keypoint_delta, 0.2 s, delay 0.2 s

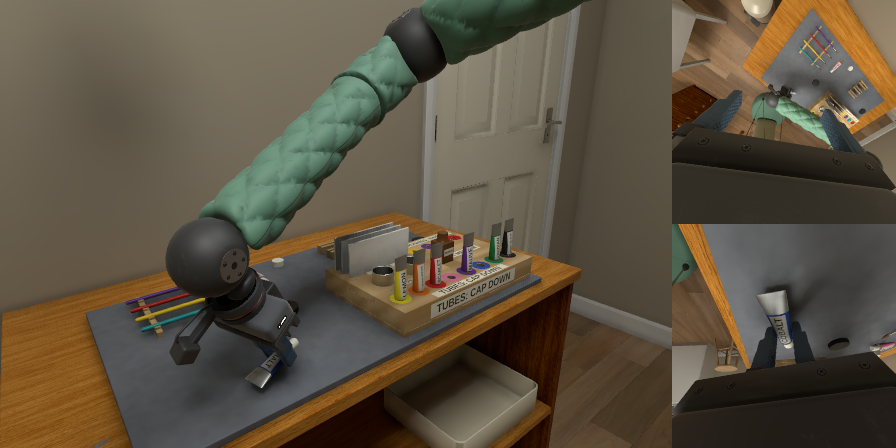R -91 359 524, 26 88 41, -84 0 55, 22. L -306 -221 533, 0 100 0, 45 0 89, 110. Camera 403, -1 31 95, 100 3 0

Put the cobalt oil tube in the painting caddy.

R533421532486513468500513471 L500500500
